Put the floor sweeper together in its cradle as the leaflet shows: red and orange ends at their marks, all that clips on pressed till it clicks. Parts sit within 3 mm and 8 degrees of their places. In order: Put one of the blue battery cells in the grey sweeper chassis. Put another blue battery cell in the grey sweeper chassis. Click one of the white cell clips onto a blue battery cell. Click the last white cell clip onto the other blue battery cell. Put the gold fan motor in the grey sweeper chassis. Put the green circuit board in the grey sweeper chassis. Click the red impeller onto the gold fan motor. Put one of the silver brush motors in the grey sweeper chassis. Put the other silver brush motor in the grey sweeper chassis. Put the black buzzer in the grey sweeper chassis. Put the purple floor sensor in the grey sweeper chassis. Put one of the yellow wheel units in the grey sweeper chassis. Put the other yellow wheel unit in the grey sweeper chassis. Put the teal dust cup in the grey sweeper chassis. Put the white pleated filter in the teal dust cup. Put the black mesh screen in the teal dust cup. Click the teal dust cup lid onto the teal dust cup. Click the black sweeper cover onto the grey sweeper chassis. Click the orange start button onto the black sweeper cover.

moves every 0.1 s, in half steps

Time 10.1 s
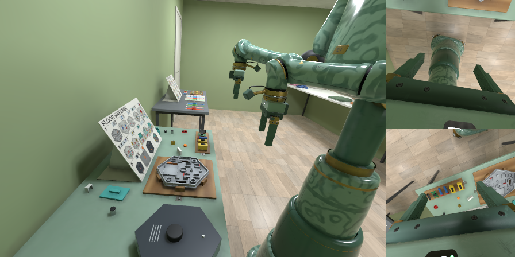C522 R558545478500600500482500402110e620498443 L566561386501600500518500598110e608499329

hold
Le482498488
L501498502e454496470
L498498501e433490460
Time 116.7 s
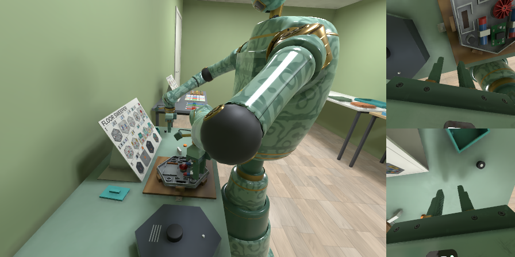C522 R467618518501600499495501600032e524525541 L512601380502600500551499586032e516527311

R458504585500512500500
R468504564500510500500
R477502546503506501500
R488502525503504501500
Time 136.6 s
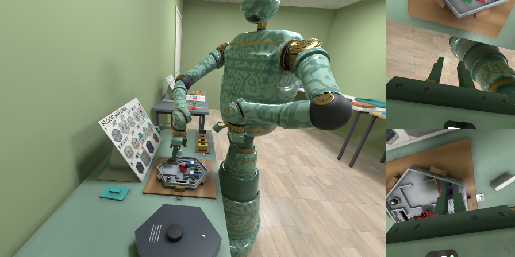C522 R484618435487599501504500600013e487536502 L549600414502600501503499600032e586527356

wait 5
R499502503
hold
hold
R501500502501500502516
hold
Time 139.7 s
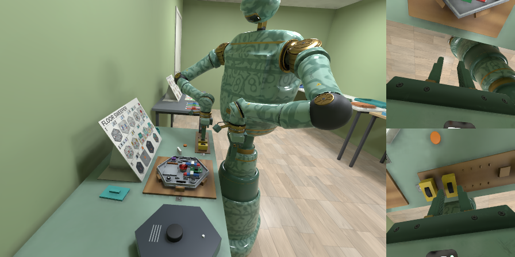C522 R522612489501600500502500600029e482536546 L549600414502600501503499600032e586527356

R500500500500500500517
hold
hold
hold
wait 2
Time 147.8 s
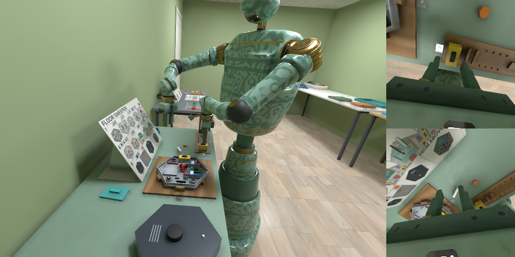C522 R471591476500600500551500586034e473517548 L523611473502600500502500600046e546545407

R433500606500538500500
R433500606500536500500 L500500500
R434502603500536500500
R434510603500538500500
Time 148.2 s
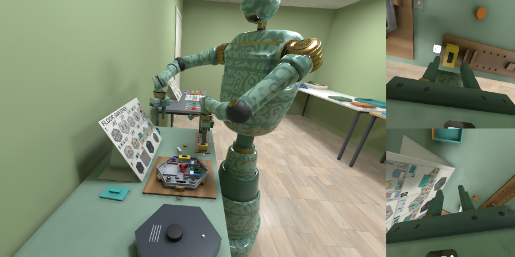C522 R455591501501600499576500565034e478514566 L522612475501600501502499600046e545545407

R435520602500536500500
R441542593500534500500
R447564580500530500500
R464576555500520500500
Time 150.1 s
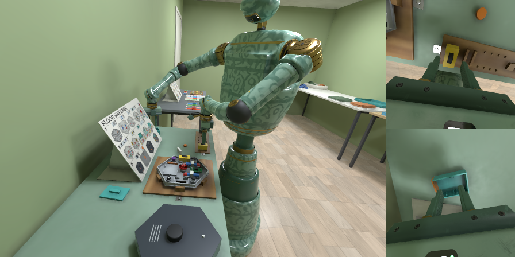C522 R439614525501600499592499539034e482522568 L522613474502600500502500600046e546546408

R501500502500500500540 L502540499
R501498502500500500540 L500530500
R500498500500500500532 L500516500
Re496494498
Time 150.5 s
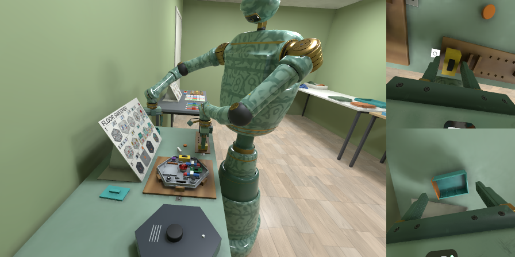C522 R439614526501600499592499539106e482522568 L522620474502600500502500600046e548548410

hold
hold
hold
hold
L500500500500500500460
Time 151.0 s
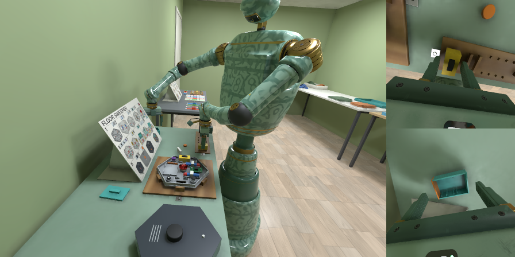C522 R439614526501600499592499539106e482521568 L522620474502600500502500600046e548548409

L500500500500500500460
L503500501500500500460
L502500499500500500490
L500500500500500500490
L500500500500500500490
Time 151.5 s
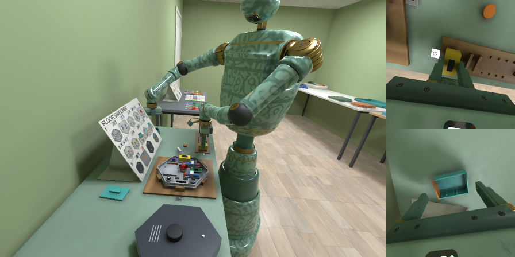C522 R439614526501600499592499539106e482521568 L522620474502600500502500600029e548548409

L500488500
L502468499
L498446489
L490432471
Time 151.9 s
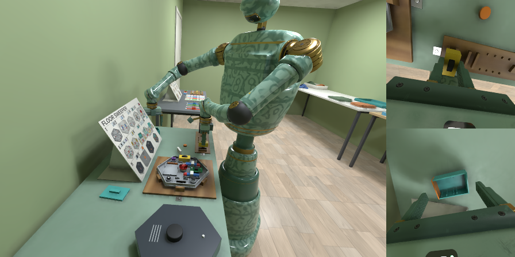C522 R439614526501600499592499539106e482521568 L522614474502600500502500600029e546546407

L480438439
L469462405
L461484385
L459494379
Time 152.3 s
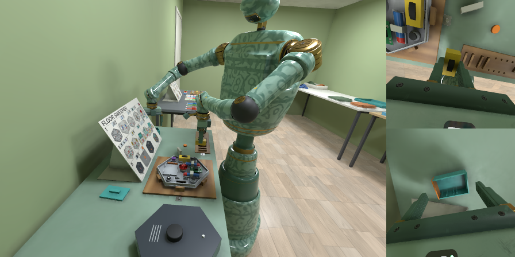C522 R438614526501600499592499539106e482521568 L516605455502600501502499600029e547539392

L460498380
L460498380
L460500380
L461500378
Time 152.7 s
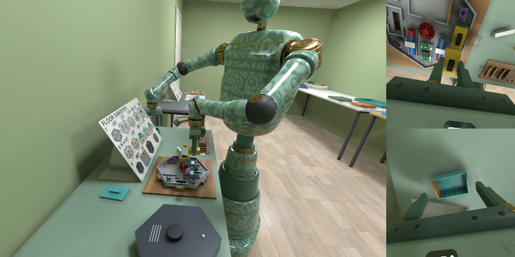C522 R439614526501600499592499539106e482521568 L507605430502600501502499600029e554534378

L461500378
L460502380
L463512393500502500500
L472528413
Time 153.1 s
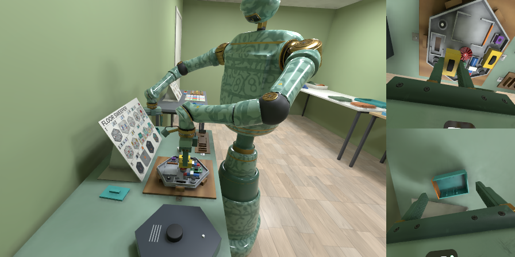C522 R439614525501600499592499539106e482521568 L499605407502600501502499600029e559531372

L483538444498500501500
L493540478
L498530497
hold
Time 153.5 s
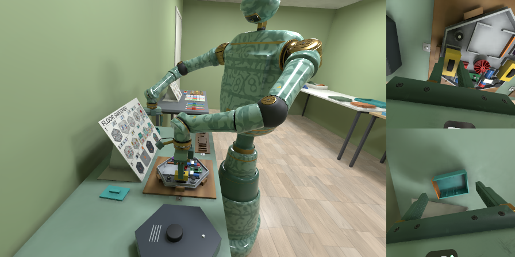C522 R439614526501600499592499539106e482521568 L496614396502600501503499600029e559534374

hold
L501500502
L501500502
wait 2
R501500502 L499498503
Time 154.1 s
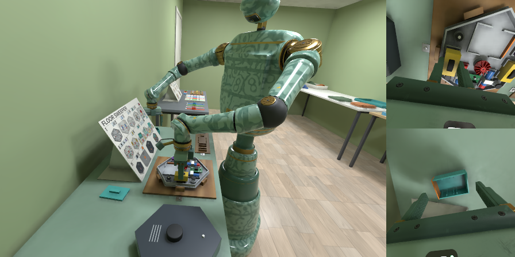C522 R438614526501600499592499539106e482521568 L496614397502600501503499600029e559534374

hold
hold
hold
R503512501 L502508499
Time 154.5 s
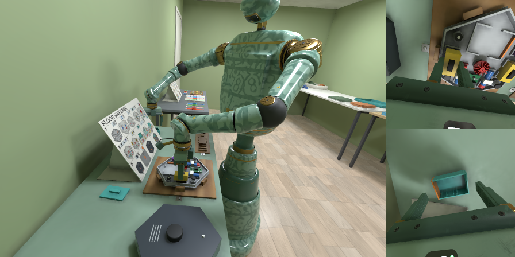C522 R439615526501600499592499539106e482521568 L496614397502600501503499600029e558534374

R503524498 L503516498
R503534498501500502500 L502512499499500498500
R503536501 L498502501
R502530499
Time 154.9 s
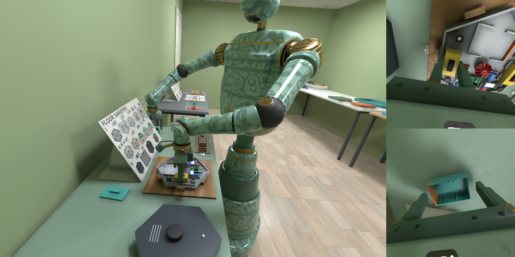C522 R439622525501600500592500539106e482525565 L496617397503600500502500600029e558536375

R500522500 L498500501
R500512500 L500506500
L502512499
L503510501
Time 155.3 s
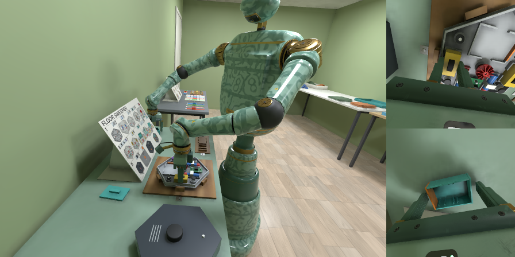C522 R439625525500600500592500539106e482527564 L495618396503600500503500600029e558536376

hold
hold
R500498500500500500460 L503502501502500499510
R500498500500500500460 L503502501502500499507
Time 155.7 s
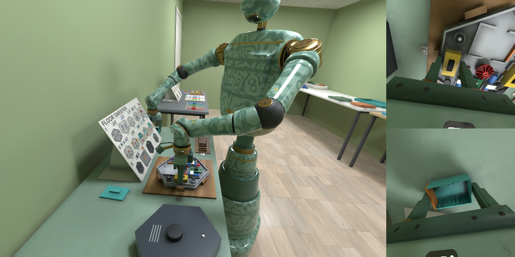C522 R439624525500600500592500539083e482526564 L496619397502600501503499600038e558536376

R502498499500500500460 L502502499500500500500
R503500501500500500490
R501500502500500500490 L500490500
R500498500500500500490 L500476500
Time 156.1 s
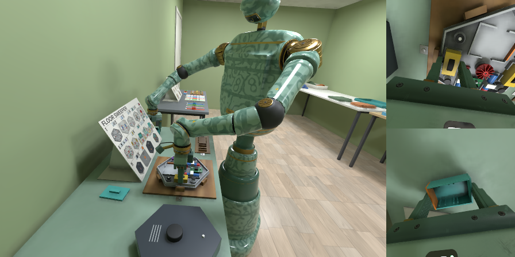C522 R439624526500600500592500539083e482526564 L496617397502600500503499600036e558536376

R502488499 L503460493500492500500
R504468499 L506446480500478500500
R521450499 L506442470501466502500
R547440498 L510448465501458502500
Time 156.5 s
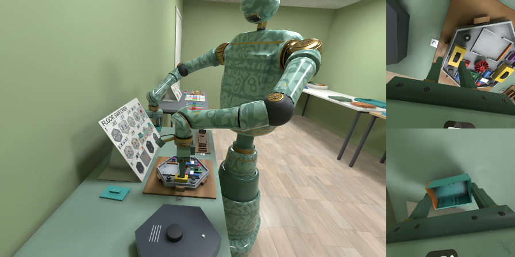C522 R442617525500600500592500539083e483523568 L497606392501600501484499599036e561531370

R575448499 L510458467500462500500
R600462497 L505470475500472500500
R614476485501504497500 L502482484500482500500
R616484465501512497500
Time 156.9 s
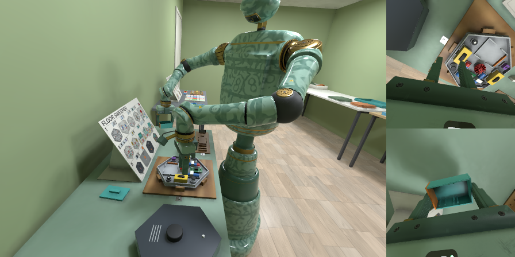C522 R463609523499600500593500536083e487516579 L498601387501600501465499594036e563527366

R597490437499524498500 L502498499
R571492408498536497500e476526451
R549492389498542497500e462532424
R535492382499544498500
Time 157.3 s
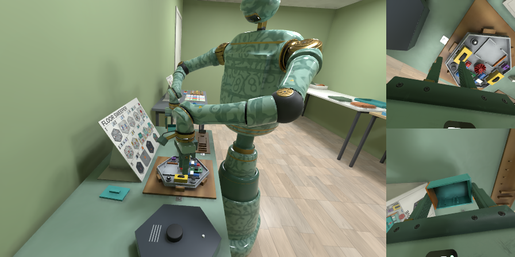C522 R476607506500600500599500514083e483521571 L498601387501600501465499594036e564527366

R531494379500546500500
R529494380500548500500
R528492382499548498500
R528492382497548499500
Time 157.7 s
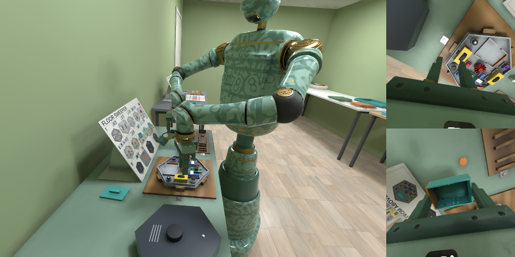C522 R483606477501600500597499474083e478528548 L498601387501600501466499594036e563527366

R528492382498548501500
R529492380498546501500
R528492389497544499500
R523494404497538499500
